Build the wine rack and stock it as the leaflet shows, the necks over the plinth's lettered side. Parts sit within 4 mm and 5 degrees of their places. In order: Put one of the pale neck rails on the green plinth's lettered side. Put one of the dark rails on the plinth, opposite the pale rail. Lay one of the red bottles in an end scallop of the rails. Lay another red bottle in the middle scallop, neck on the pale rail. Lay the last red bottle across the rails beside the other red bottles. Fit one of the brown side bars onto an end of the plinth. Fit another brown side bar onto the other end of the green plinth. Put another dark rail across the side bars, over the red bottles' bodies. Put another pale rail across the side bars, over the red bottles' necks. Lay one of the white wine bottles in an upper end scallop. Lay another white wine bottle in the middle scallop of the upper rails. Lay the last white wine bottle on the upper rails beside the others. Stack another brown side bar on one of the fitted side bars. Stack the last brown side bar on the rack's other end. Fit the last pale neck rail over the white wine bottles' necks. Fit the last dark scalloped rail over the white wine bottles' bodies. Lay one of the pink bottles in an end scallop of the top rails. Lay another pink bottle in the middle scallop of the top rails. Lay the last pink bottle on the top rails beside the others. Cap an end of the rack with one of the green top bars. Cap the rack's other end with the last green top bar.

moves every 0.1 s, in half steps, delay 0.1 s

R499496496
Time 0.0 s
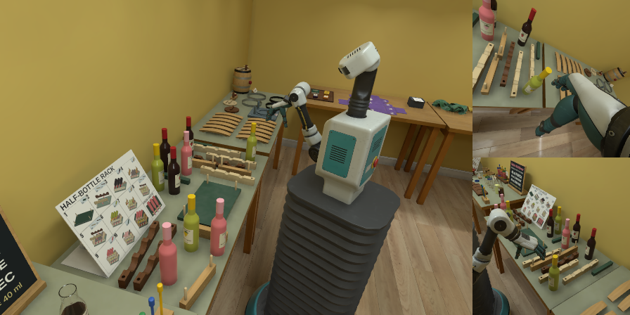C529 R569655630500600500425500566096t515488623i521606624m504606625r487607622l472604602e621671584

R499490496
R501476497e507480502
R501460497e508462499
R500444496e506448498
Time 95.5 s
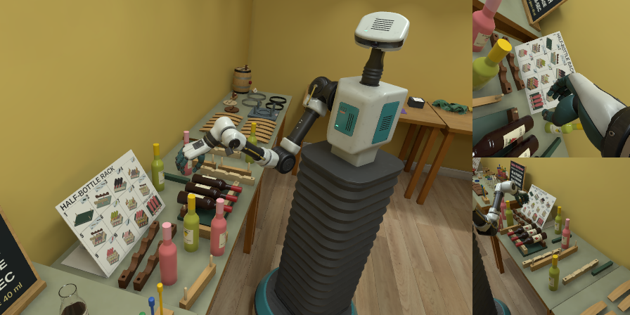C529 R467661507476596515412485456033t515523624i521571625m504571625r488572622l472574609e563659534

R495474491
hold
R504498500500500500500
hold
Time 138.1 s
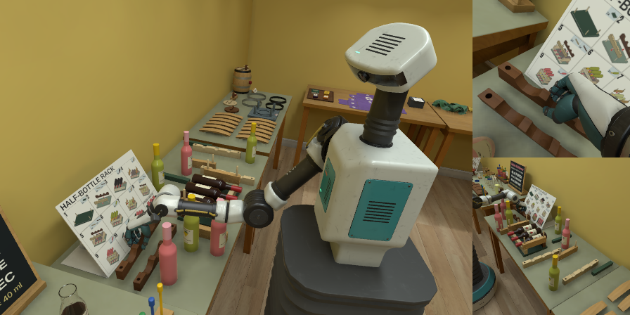C529 R430710452500599483400501505018t516530624i521564626m504562625r487560622l472559609e532655443

R546406542512504498500
R550410545510504498500
R551416553508502499500
R550422564506502500500
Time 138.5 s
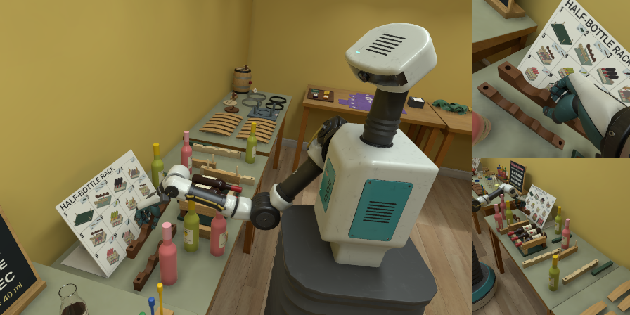C529 R439692462500600490400501508018t516530624i521564626m504562625r487560622l472559609e538659446

R548438576504502499500
R548450585
R543462590
R540470598497502499500
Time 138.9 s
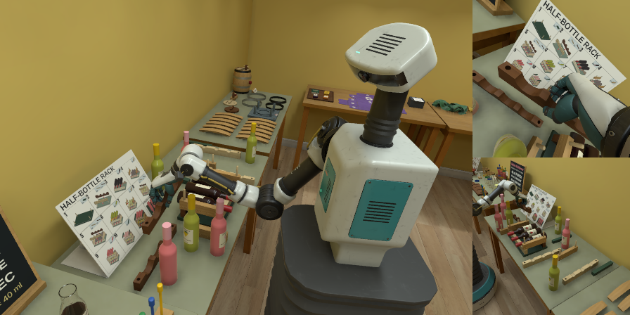C529 R449680479500600492400501510018t516530624i521564626m504562625r487560622l472559609e544660460

R539478601
R539482601497502499500
R539486601496502500500
R537486602496502500500t499526490
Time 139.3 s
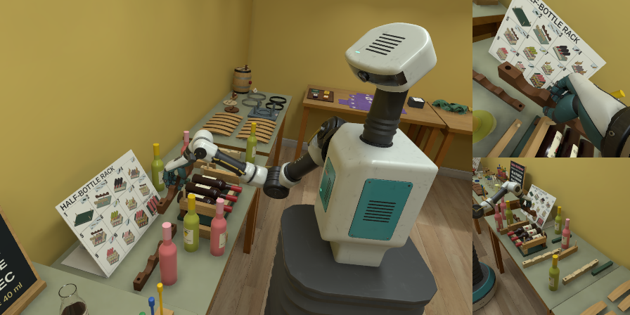C529 R456676501501600490401502511018t516530624i521564626m504562625r487560622l472559609e552655483

R539488601496502500500
R540490598496504501500
R544496599496504501500
R543500595496504501500
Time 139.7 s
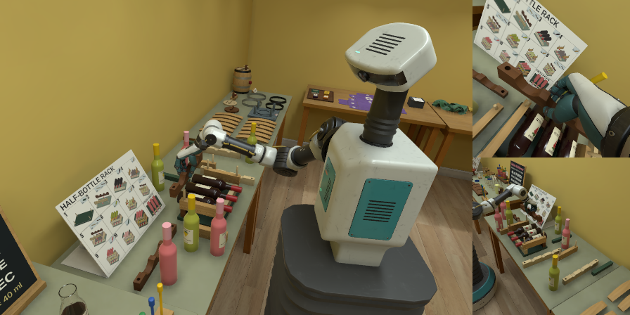C529 R464675523501599487401502513018t516530624i521564626m504562625r487560622l472559609e562644502

R539510579495504504500
R530520557496504506500
R518516530
hold
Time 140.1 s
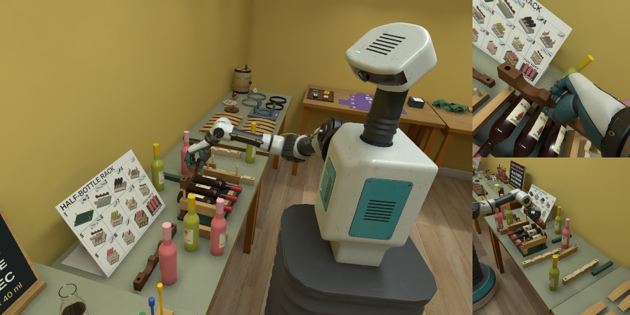C529 R471679538498599483401500515018t515530624i521564626m504562625r487560622l472559609e570634511

R501496497501500502500
hold
hold
R500504496
